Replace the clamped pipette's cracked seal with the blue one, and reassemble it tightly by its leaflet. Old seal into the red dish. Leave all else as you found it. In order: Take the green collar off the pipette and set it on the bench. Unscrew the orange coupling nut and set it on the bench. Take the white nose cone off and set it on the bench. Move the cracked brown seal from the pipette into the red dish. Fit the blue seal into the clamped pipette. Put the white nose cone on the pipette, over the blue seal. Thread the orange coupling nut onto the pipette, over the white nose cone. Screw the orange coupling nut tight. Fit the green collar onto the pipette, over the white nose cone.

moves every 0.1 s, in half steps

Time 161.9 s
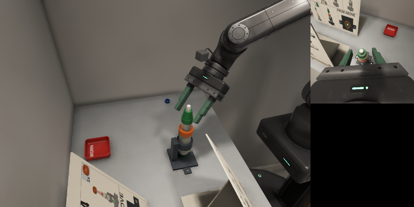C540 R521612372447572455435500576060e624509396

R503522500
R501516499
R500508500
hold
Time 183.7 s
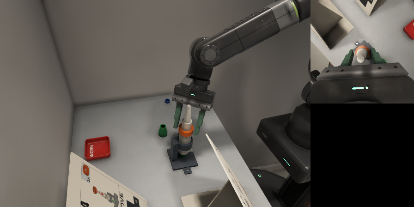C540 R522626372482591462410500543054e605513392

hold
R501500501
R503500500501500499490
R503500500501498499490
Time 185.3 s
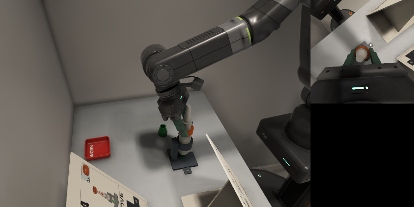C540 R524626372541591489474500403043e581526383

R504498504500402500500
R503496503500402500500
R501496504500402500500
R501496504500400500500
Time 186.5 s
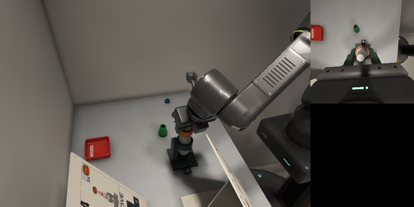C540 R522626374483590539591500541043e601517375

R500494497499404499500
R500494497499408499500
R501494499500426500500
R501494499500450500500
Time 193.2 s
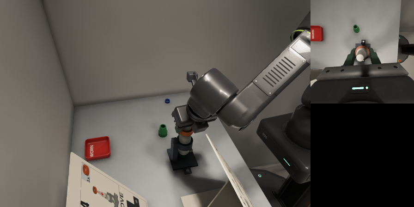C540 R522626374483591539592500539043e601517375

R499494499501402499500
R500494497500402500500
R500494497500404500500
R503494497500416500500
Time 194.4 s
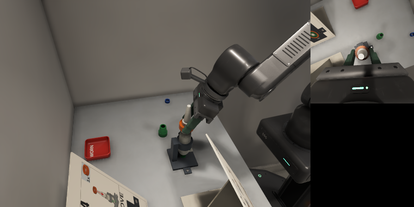C540 R521620373458591505510500599043e617511387

R503426500
R503418500
R503418500
R507432502500502500500
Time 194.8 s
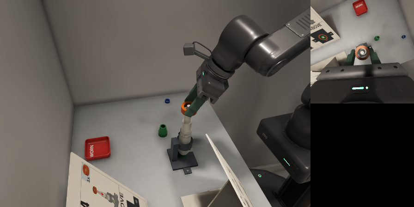C540 R522603373458590504510500599043e626509391

R521454503500508500500
R552484504500522500500
R582516507500534500500
R590552508500536500500
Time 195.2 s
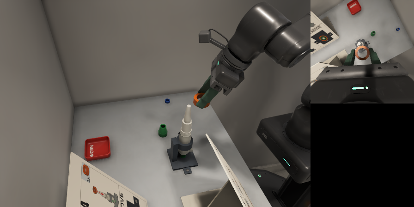C540 R532599374459590511525500597043e635508396

R582582504500534500500
R564602502499528499500
R548612503499520499500
R537616502500514500500
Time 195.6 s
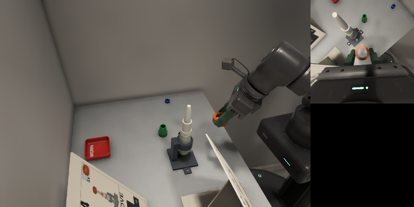C540 R547620375462590519545500589043e632508393

R527618500500510500500
R517612501499508499500
R511602501499506499500
R507586499
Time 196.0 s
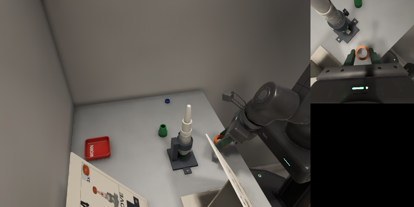C540 R551645375464590522551499586043e613512379

R506568500
R503548500
R501534501
R500524503
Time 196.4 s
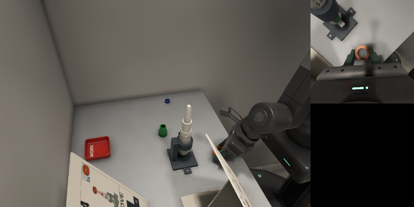C540 R552657375464591522551499586043e600518374

R501518501
R500510500
R500502500
hold
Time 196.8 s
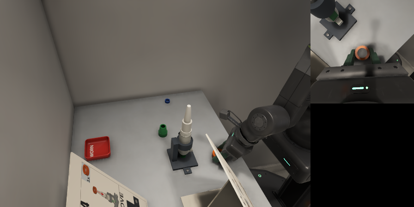C540 R552659375464591522551500586043e596520374

hold
R500500500500500500527
hold
hold
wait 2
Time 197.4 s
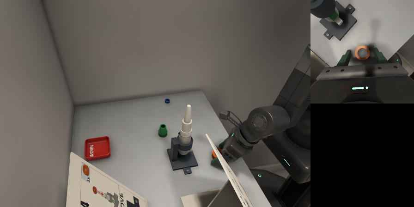C540 R552659375464591522551500586070e596520374

hold
hold
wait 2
R500478500
R499452499
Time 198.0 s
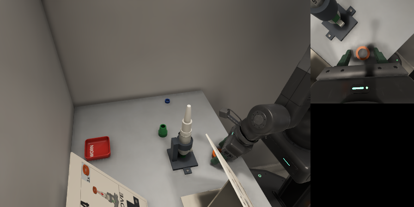C540 R552656374464591522551500586070e598519374

R495426494501496504500
R488406487504494507500
R475396482507490510500
R460398482508486515486
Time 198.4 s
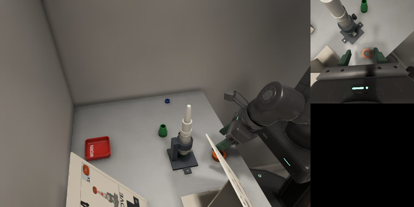C540 R547636371456587522545500589070e618511381

R441406488510484518500
R425416495509482519500
R419434503507482520500
R421452511506484519500
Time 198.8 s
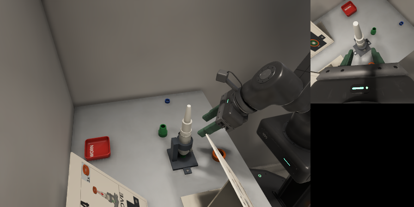C540 R532619371442579520533500594056e624509387

R431472516505488514500
R444490515505490512500
R467508511
R486518505500498503500
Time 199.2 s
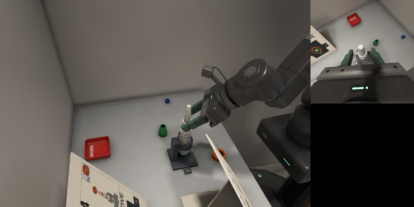C540 R521618373436575519528499596056e618510387

R496522501
R501520501
hold
R503502500
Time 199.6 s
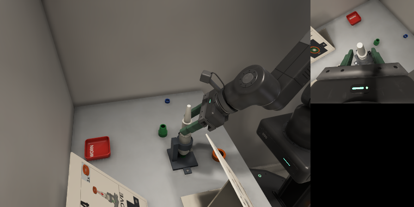C540 R521622373436575518527500596056e615511386

hold
R500500500500500500460
R500498500500500500460
R501498501500500500460
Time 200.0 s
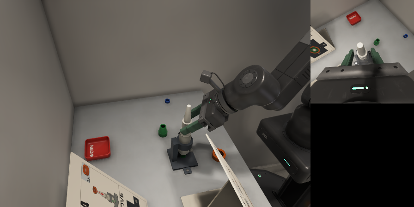C540 R521622373436575518527500596042e615511386

R503498500500500500460
R503500500500500500469
hold
hold
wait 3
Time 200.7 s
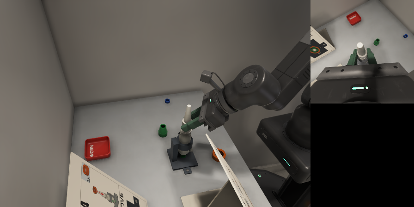C540 R521622373436575518527500596028e615511386

R501482501
R501464501
R501450501
R503450506501502501500
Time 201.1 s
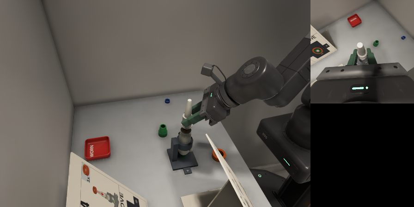C540 R521615373436575518527500596028e620510388

R513466523501506504500
R524488545501512504500
R535516568501516504500
R540542580503520503500
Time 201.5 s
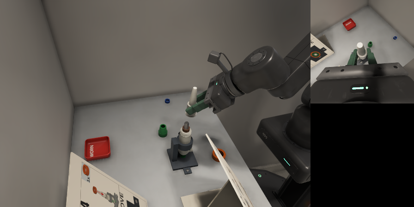C540 R526612383436573524535500594028e626509392

R538566579501520501500
R535582568499516499500
R528594555499512496500
R522598542499510496500
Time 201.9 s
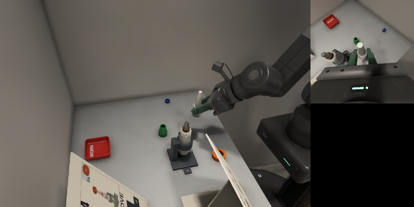C540 R533629398440573532546499589028e615510393

R514594528499508499500
R511582515499504499500
R507568507
R503552503497500500500
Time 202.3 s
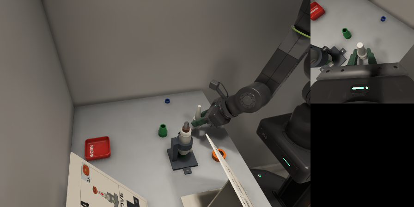C540 R535648402442574534550499587028e594518395

R503538500
R501526499500500500500
R501520499
R500516500
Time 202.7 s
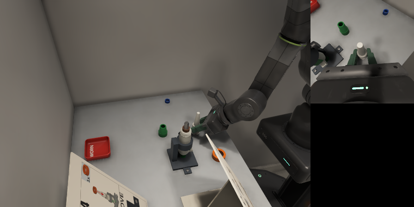C540 R535655402442574533550500587028e585523395

hold
hold
R503500500
hold
R501500499500500500528
